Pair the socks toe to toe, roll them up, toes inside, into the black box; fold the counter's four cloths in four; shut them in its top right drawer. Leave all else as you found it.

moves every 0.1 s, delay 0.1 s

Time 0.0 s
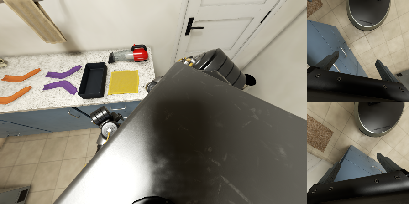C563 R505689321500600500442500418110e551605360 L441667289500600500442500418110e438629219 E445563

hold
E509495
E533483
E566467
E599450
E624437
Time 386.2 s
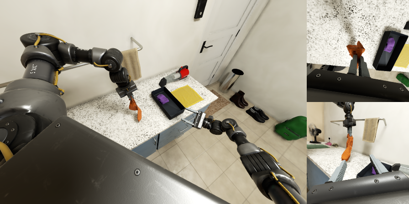C552 R553647340409491542542462583069e607615258 L466631358510599514585484551007e402544344 E525552

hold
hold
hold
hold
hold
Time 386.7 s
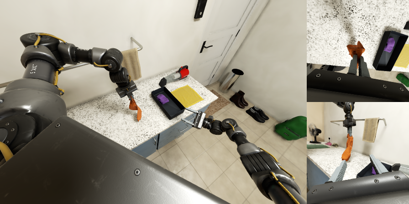C552 R553647340409491542542462583069e607615258 L466631358510599514585484551007e402544344 E525552

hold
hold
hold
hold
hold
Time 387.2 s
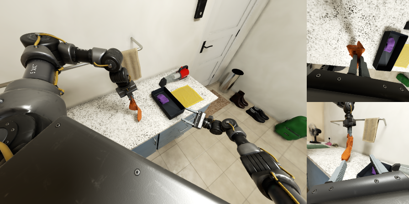C552 R553647340409491542542462583069e607615258 L466631358510599514585484551007e402544344 E525552

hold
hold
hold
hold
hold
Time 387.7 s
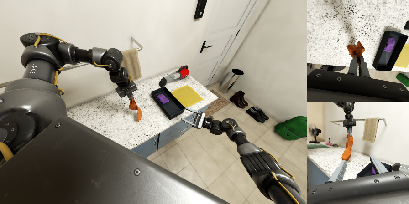C552 R553647340409491542542462583069e607615258 L466631358510599514585484551007e402544344 E525552

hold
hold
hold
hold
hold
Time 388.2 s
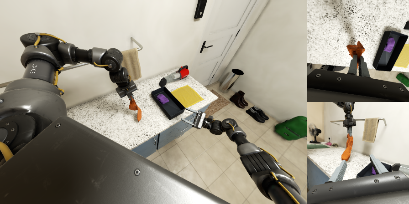C552 R553647340409491542542462583069e607615258 L466631358510599514585484551007e402544344 E525552

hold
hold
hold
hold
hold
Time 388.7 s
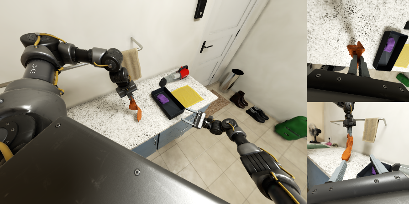C552 R553647340409491542542462583069e607615258 L466631358510599514585484551007e402544344 E525552

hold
L500500500499497499500
L499500500499493499500
L499500500499491499500
L499500500499491499500
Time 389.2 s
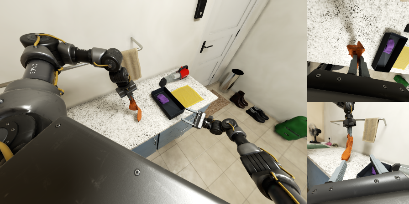C552 R553647340409491542542462583069e607615258 L466631358510599513581484557007e401544344 E525552

L499500500499491499500
L499501499499490498500
L499501499499489498500
L499501499499488498500
L496505499499489499500e498500499
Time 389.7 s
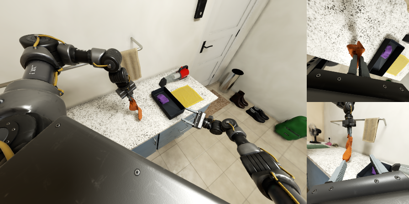C552 R553647340409491542542462583069e607615258 L465631358511599513568483571007e401544343 E525552

L494509497499490499500
L491514495499491499500
L489517493499493499500
L487518492
L488517491501500499500
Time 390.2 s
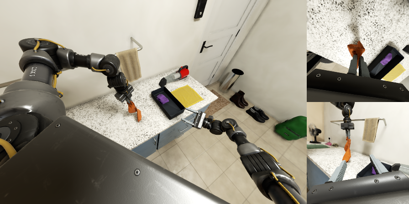C552 R553647340409491542542462583069e607615258 L461637356510599513556483581007e398547342 E525552

L489516491501502499500
L491515491501503499500
L491515492
L491514493502502500500
L491513493501502500500
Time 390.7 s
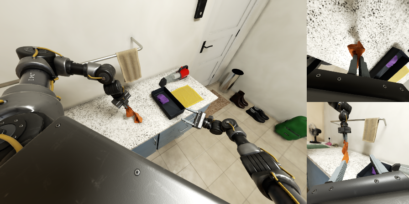C552 R553647340409491542542462583069e607615258 L455646351512598514558481579007e392552338 E525552

L492512493501502500500
L493511493501502499500
L494509493501502499500
L496505496
hold
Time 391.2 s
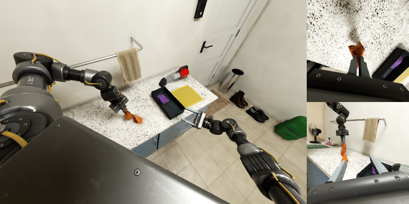C552 R553647340409491542542462583069e607615258 L451652348513598516561479576007e387556334 E525552

L500500500
hold
hold
hold
hold
L498503495
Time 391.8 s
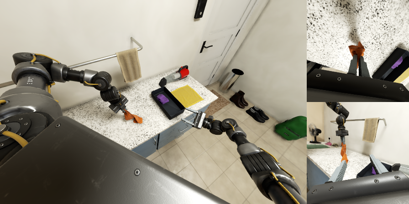C552 R553647340409491542542462583069e607615258 L451652348513598516561479576007e387556334 E525552

L496506491501500501500
L495507488502500501500
L495506488
L493507487502500500500
L493508487e494502495
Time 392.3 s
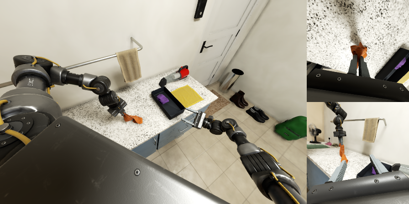C552 R553647340409491542542462583069e607615258 L449655343512598518561479576007e386558333 E525552

L493509485502500500500
L494508485
L492510485501500500500
L491511484501500500500
L490511484501500499500
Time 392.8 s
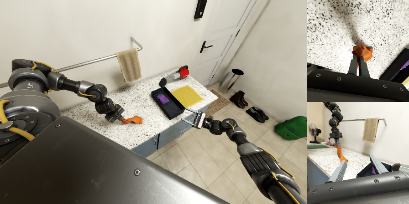C552 R553647340409491542542462583069e607614258 L445660335512597521561477575007e383561330 E525552

L490511483
L490512484501500498500
L490512483
L489512483501500498500
L490512484
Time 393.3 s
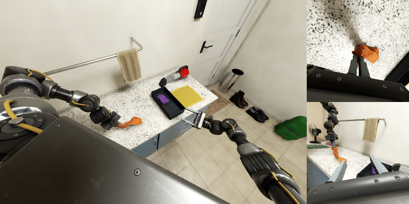C552 R553647340409491541542462583069e607614259 L440667326514597522561474575007e376564322 E525552

L489511486501501498500
L488510487501502498500
L487510488501502498500
L487509489500503499500
L487508490500503499500
